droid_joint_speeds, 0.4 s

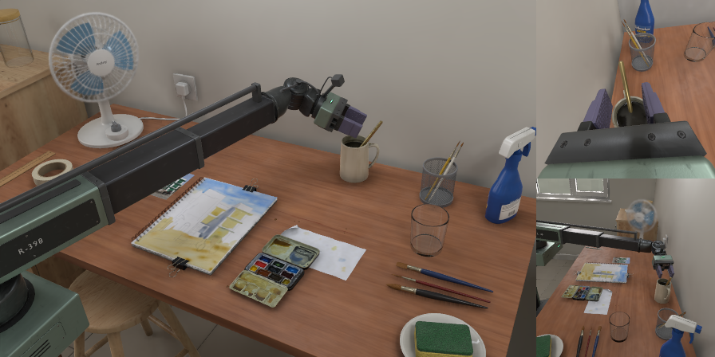R joints 15 219 219 -65 -67 -100, 886 -388 157, 16 -91 -39, -99 -17 0, 48. Torso joints 507. Camera -287 -833 839, 71 44 -56, 49 -87 -6

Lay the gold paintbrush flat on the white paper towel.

[0.09, 0.020, 0.020, 0.27, 0.03, -0.15, 0.55, 0.000]
